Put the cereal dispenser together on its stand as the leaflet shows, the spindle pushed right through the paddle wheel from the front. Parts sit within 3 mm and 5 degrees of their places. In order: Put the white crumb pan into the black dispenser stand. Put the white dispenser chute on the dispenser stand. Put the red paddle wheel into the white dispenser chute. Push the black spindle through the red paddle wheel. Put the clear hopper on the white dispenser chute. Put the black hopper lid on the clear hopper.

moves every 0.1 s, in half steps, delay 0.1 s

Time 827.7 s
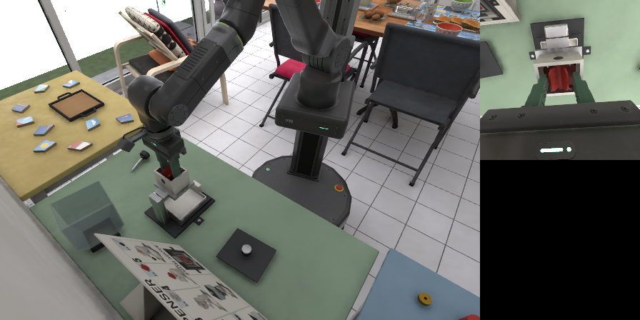C545 R449640381500600500422500562039e512528424

R501484502
R501470502
R500456504
R497452511
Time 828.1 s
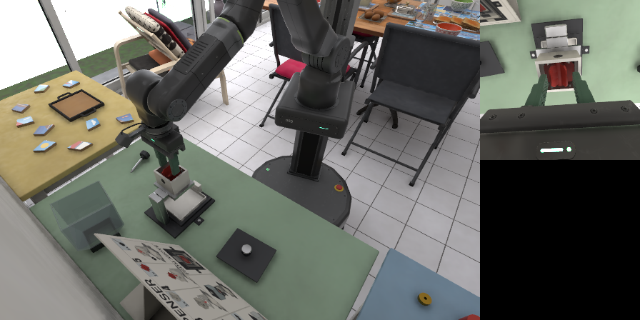C545 R449636381500600500422500562039e513527425

R486456530
R473468551
R459490572
R446508585498500501500
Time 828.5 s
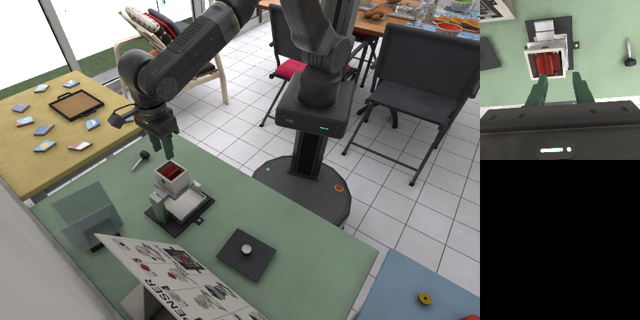C545 R444628389500600500422500562039e513523430

R440528593496498502500
R439538594496494505500
R437548590490488507500
R437554586486482512500
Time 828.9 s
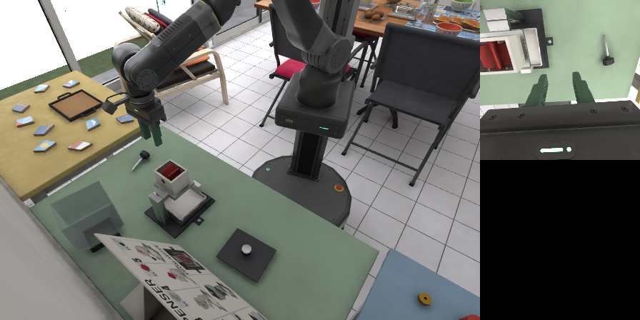C545 R431635408498600497420501560039e505524438

R438562580484480513500
R440564575481480512500
R443568571483482511500
R449566566485486510500
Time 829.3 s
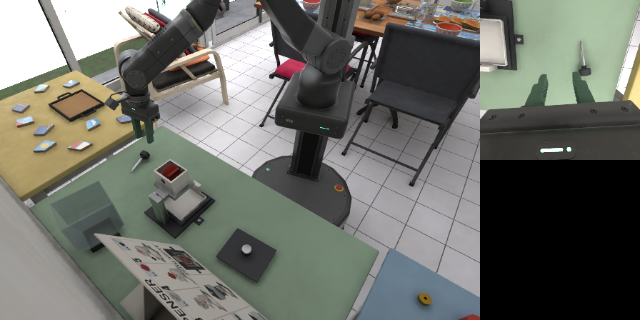C545 R418649425492598483412501548039e494529447

R460560553490490507500
R470552541
R481540524
R493528513500500500500
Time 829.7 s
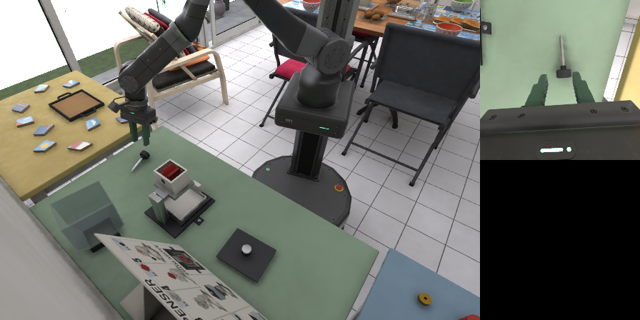C545 R409661435489597477409500542039e483539453

R500512504
R501502502
hold
hold
R503508501500500500521
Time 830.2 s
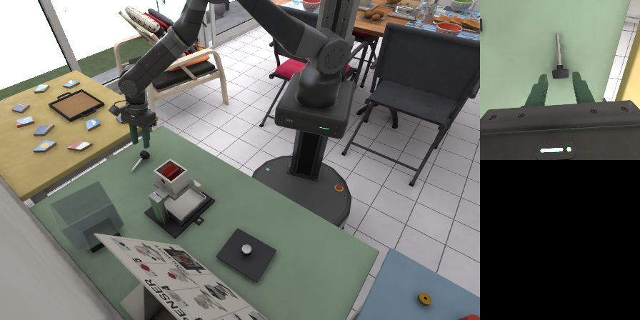C545 R408664436489597477409500542039e481542454

R503520501
R501536502
R501544502
R503540501
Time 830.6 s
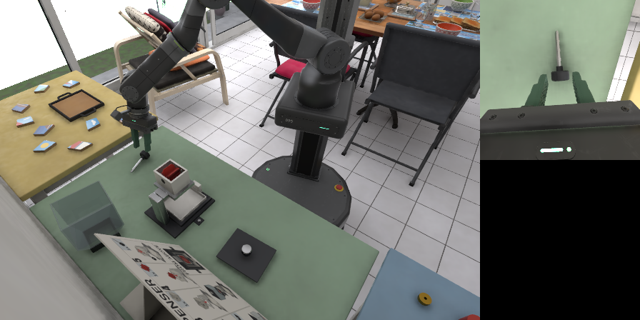C545 R408670436490597477409500542047e479544453

R503532501
R502524499
R503520501
hold
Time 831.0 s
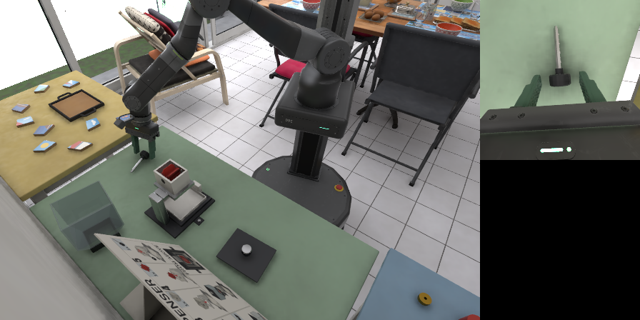C545 R408677436490597477409500542060e476550452

R501500502
hold
hold
R502498499498500501460
R502498499498500501460
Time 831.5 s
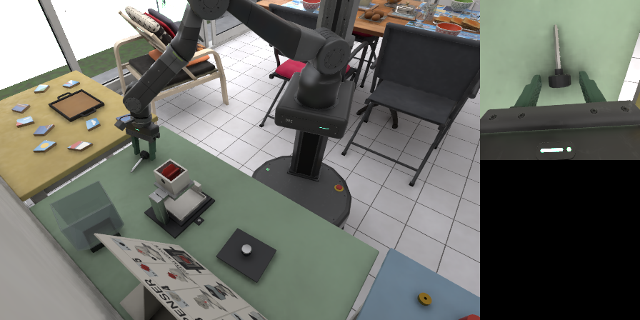C545 R408678436489597477409500542060e476551452

R503498501500500500460
hold
R501498502501500502460
R501498502501500502490
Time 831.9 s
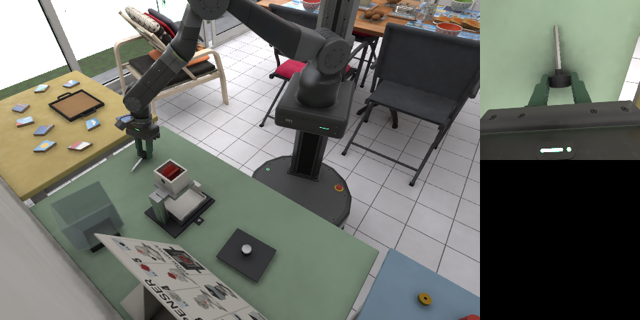C545 R408678436489597477409500542033e476551452

R503496501500500500490
R503484501500500500490
R504470500
R518454500
